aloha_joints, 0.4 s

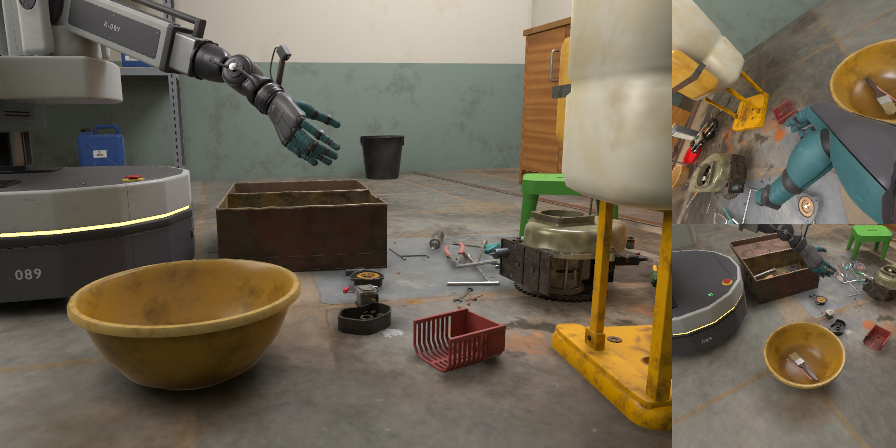R joints 37 69 34 -18 -17 116, 596 -396 343, 90 -2 -44, -22 -88 -41, 93, tips 15 -10 122, 21 103 119, 4 105 123, -13 105 119, -28 101 98. Torso joints 148. Camera 361 -1426 375, 22 96 -19, 97 -23 -2
[0.640, 1.206, 0.034, -0.322, -0.293, 2.027, 1.00, 0.015, -0.010, 0.122, 0.021, 0.103, 0.119, 0.004, 0.105, 0.123, -0.013, 0.105, 0.119, -0.028, 0.101, 0.098, 0.148]

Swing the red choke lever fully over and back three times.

[0.640, 1.206, 0.034, -0.320, -0.292, 2.026, 0.91, 0.015, -0.010, 0.122, 0.017, 0.103, 0.119, 0.004, 0.066, 0.117, -0.013, 0.069, 0.120, -0.027, 0.082, 0.105, 0.148]
